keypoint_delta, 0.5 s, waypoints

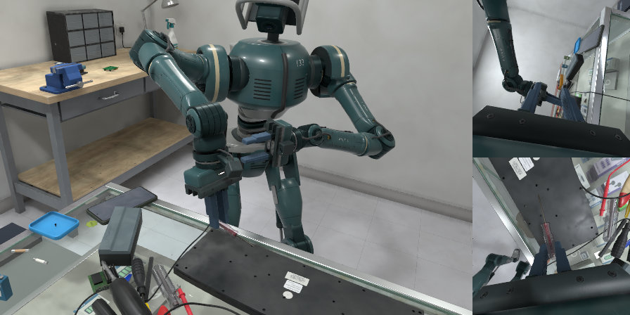R -10 447 626, 15 98 -13, -70 1 -72, 16. L 49 379 821, -83 0 -56, 0 100 0, 40. Camera 530, 2 44 90, 100 -6 0

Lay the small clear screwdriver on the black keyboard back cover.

R510541479489501491512500513 L500500500
